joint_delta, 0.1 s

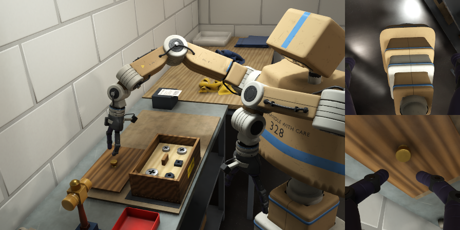R joints -49 140 24 71 -47 30 40, 516 -506 104, 25 -4 -97, 13 99 0, 36, tips 0 -27 146, 0 26 146. L joints 124 -3 -99 93 -78 30 -84, 345 35 147, 0 0 -100, 0 -100 0, 126, tips 0 75 146, 0 -74 147. Torso joints 408. Camera 925 590 815, -48 -75 -45, -83 56 -6

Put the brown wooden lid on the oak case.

R480494504505515483506499t500500500i500499500 L500500500500500500500500
